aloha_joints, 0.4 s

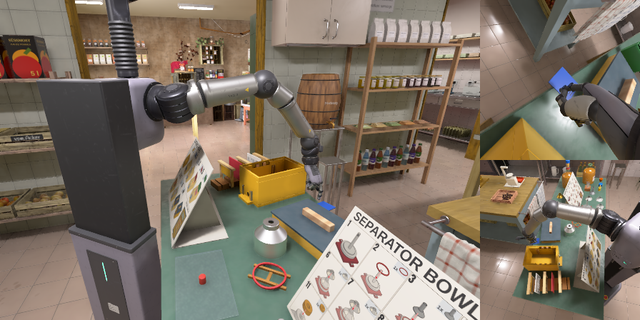R joints 114 49 -14 68 -24 -38 98, 391 -535 52, 29 35 -89, -57 -69 -45, 0, tips 27 66 79, 24 92 102, 4 34 54, -8 32 49. Torso joints 828. Base. Camera -573 -633 517, 87 36 -34, 38 -92 -1
[1.985, 0.854, -0.246, 1.182, -0.411, -0.659, 1.708, 0.00, 0.027, 0.066, 0.079, 0.024, 0.092, 0.102, 0.004, 0.034, 0.054, -0.008, 0.032, 0.049, 0.828, 0.000, 0.000, 0.000]

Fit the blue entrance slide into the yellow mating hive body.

[1.771, 0.701, -0.343, 1.016, -0.456, -0.690, 1.824, 0.00, 0.027, 0.065, 0.079, 0.024, 0.092, 0.102, 0.004, 0.034, 0.054, -0.008, 0.032, 0.049, 0.828, 0.000, 0.000, 0.000]
